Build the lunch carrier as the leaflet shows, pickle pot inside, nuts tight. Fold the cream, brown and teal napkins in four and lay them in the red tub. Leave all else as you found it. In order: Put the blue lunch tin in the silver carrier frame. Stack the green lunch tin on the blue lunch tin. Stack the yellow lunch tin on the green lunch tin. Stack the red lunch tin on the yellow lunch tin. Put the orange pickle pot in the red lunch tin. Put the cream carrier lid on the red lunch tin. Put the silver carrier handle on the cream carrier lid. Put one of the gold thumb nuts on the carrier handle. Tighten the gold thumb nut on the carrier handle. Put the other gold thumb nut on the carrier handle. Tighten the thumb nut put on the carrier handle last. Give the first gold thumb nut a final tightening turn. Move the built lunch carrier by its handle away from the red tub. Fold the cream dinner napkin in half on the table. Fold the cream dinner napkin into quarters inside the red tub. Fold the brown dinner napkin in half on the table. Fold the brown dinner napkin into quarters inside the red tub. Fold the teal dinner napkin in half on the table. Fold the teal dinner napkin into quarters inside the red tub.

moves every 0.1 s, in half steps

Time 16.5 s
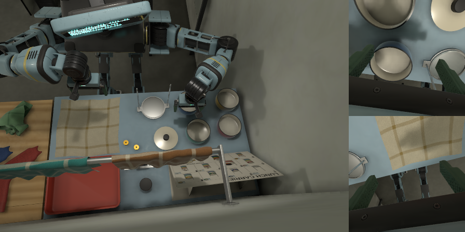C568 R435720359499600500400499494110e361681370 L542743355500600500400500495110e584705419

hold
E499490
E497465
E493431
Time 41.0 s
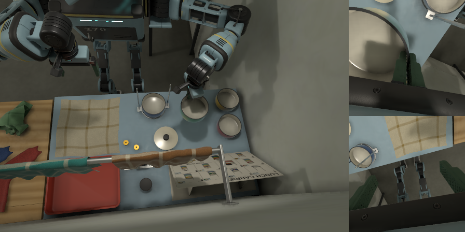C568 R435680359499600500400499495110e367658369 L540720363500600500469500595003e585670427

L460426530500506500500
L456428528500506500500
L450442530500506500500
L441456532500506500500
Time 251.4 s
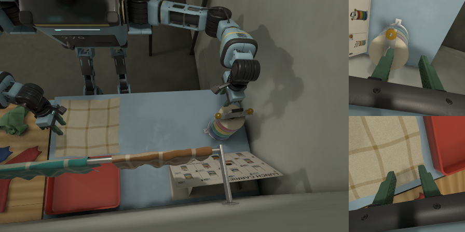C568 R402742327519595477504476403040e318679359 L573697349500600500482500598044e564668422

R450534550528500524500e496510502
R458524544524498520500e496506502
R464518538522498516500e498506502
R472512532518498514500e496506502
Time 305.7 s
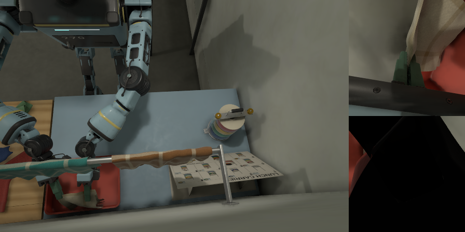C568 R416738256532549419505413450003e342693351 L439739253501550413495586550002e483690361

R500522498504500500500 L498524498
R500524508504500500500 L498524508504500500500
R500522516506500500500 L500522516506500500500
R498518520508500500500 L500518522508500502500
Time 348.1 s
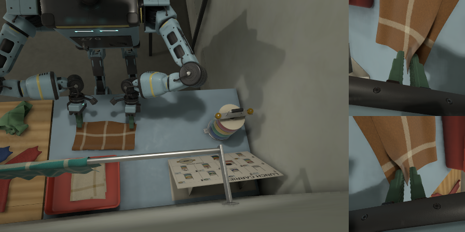C568 R412770340500572431500431428011e340709361 L475769340500572431500569572011e541691372

R500498504502502500500
R500498504502500498512 L500498502502500500506
R500498506504500500500 L500496506506498500500
R500496508508500500500 L500494510508498500500
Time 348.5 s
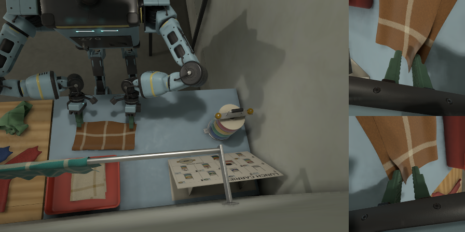C568 R412770341500573432500432427020e340709361 L475769341500574432500568574019e542690372

R500494512512498500500 L500494516512498500500
R498492516514496500500 L499494522514498500500
R498488514516494500500 L499488526516496500500
R498484508520492501507 L501484524518492500507
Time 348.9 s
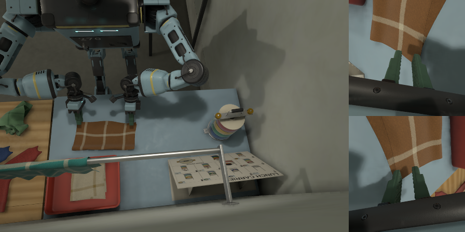C568 R412768344501580440502440420020e338706361 L474767345501580440498560580019e543687373

R496478496522490501500 L503478524520488501500
R496472486522486501506e476452501 L503474522522486503507e502468500
R494470482522482503500e476448501 L505470520522484503500
R495470480520482503500 L505470520522482503503
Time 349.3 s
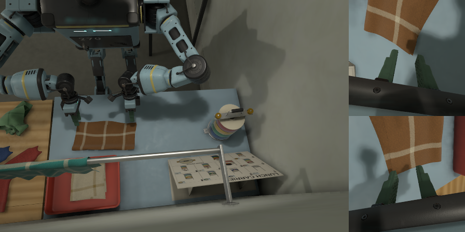C568 R411762342505589454512454412033e333697361 L475761350505588454489547588032e543681373

R494476484516486500500 L504476518518486500500
R496480488512490500500 L504482512512490500500
R498490494506494500500 L502492506506494500500
R500496498502498500503
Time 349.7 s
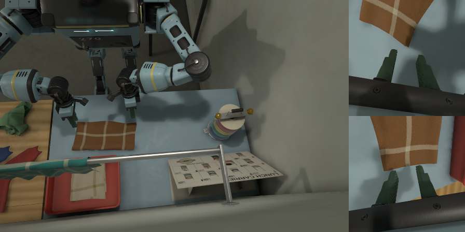C568 R410758339508593463519462409033e330692362 L476757353508593463481538591035e544678373

L500500500
hold
hold
hold
R506500494502494500500 L496500500502496502500
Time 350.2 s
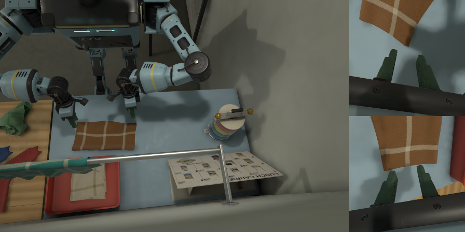C568 R410758339508593463519462409036e330692362 L476757353508593463481538591035e544678373

R510498486504488502500 L490498502504490504500
R515496478506482502500 L484496504504482506500
R519496472508476502503 L480496505504478508503
R523494467508472502500 L476496505504474510500
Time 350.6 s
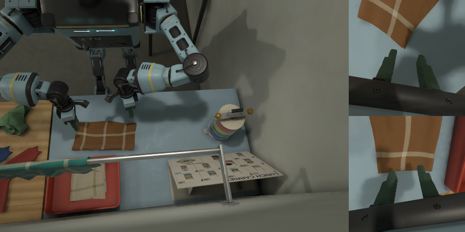C568 R413758335511594469532467411039e332690360 L473757354508594466468534589038e542679372

R523494465510470502500 L472496507506472510500
R525494465510470504500e524482483 L472494505506472510500
R523494465510470504500e526482483 L472494505506472510500
R525494467510468502500 L474494507506470510500
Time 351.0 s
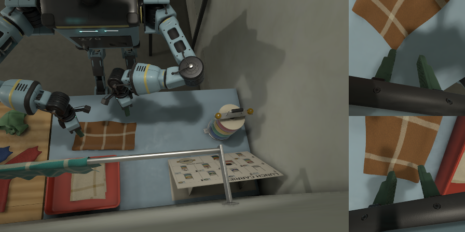C568 R419757327514597479552475419039e338687357 L467756355507596472448527581038e538682370

R523494467510468502503 L474494507506470510503
R523494467510468504500 L472496505506472510500
R523494465508470504500 L472496505506472510500e486508494
R525496469508470504500 L472498503506472512500e482504494
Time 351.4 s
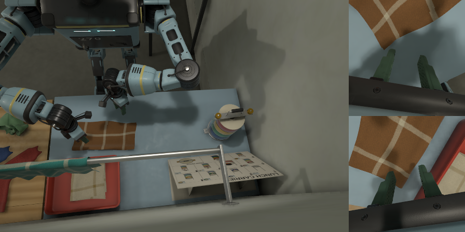C568 R424755320515598490571482432042e345686353 L461754356505597478429519568041e534684368

R525500475510468504500 L472502499504472512500e482508494
R524506483508468504500 L472506491502470510500e482516494
R526510487506468504503 L472510487500470510503e482522496
R528516491506468506500 L472516481498470510500
